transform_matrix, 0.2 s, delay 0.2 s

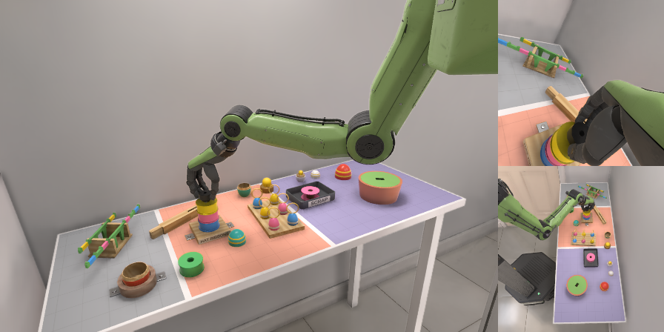R 570 -224 118, 0 0 -100, 98 -20 0, 29, tips 15 26 124, 21 70 126, 3 70 125, -12 64 122. Base. Camera 236 452 498, 27 -88 -38, -96 -27 -6
matrix: 0.199 0.980 0.002 0.570 0.980 -0.199 0.002 -0.224 0.003 0.002 -1.000 0.118; gripper: 0.029; thumb: 0.015 0.026 0.124; index: 0.021 0.070 0.126; middle: 0.003 0.070 0.125; ring: -0.012 0.064 0.122
base: 0.000 0.000 0.000

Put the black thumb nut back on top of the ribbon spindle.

matrix: 0.199 0.980 0.000 0.570 0.980 -0.199 0.003 -0.225 0.003 0.000 -1.000 0.117; gripper: 0.046; thumb: 0.015 0.016 0.124; index: 0.021 0.078 0.126; middle: 0.004 0.078 0.125; ring: -0.012 0.078 0.122
